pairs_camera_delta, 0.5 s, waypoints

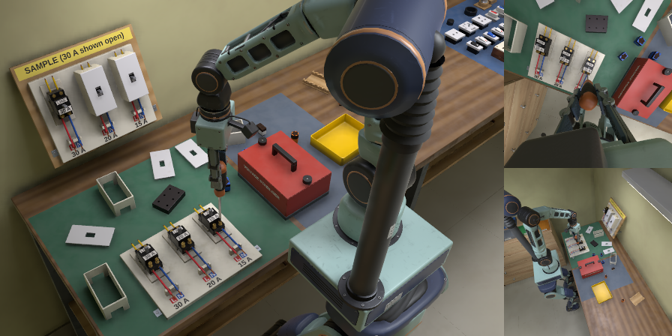R -75 14 1241, 0 70 71, 21 -70 69, 32. Base. Camera 1920, 1 -70 -71

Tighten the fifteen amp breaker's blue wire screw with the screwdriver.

position x=+0 y=-4 z=+4 rotation rx=+0.4 ry=-47.2 rz=-48.0 grip=-32 | base forward=+0 left=+0 turn_left=+0.0
